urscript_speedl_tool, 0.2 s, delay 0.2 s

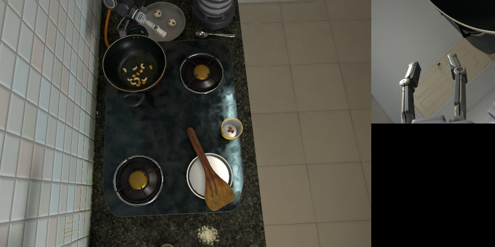R -84 825 571, 82 36 -45, -12 87 48, 39. Camera 1083, 0 96 27, 100 0 0

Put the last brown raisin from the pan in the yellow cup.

speedl(in_tool([-0.032, 0.061, -0.216, 0.54, 0.69, -0.14]), a=5)
rq_move(148)
